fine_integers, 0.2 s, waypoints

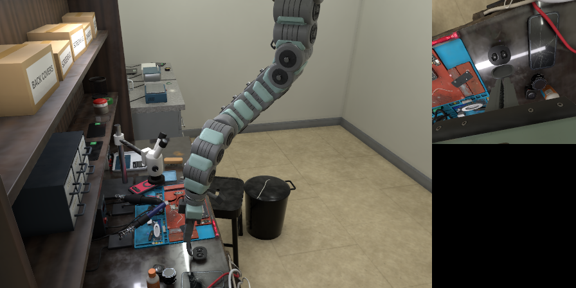R 471 122 91, 19 -2 -98, 9 100 0, 4. Base. Camera 546 987 856, -18 -88 -44, -98 20 0
47063,12245,9084,1301,29495,-167,443,0,0,0

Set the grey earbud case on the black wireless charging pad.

49017,12104,8363,1305,29446,-145,722,3,2,0
